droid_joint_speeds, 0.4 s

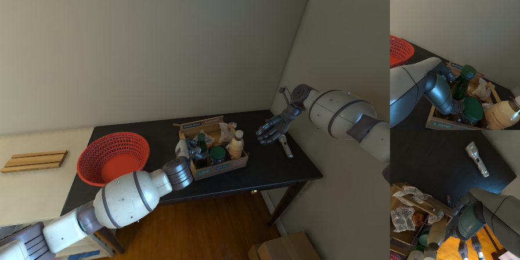R joints 82 33 -78 50 102 -86 78, 802 -218 936, -39 80 -46, 19 -42 -89, 36, tips 21 30 153, 30 86 155, 6 86 155. L joints 35 36 -52 113 -13 -64 131, 693 68 914, 58 -56 -59, -69 -72 0, 54, tips 22 -15 153, 30 -89 154, 5 -90 155. Torso joints 547. Base. Head 8 42. Camera 141 12 1533, 74 10 -67, 14 -99 0

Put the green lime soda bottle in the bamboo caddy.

[0.00, 0.00, 0.00, 0.00, 0.00, 0.00, 0.00, 0.70, 0.000, 0.000, 0.000, 0.000, 0.000, 0.000, 0.000, 0.000, 0.000, -0.03, -0.01, -0.01, -0.04, -0.04, 0.04, 0.02, 0.67, 0.000, 0.000, 0.000, 0.000, 0.000, 0.000, 0.000, 0.000, 0.000, 0.001, 0.000, 0.000, 0.000, 0.00, 0.00]
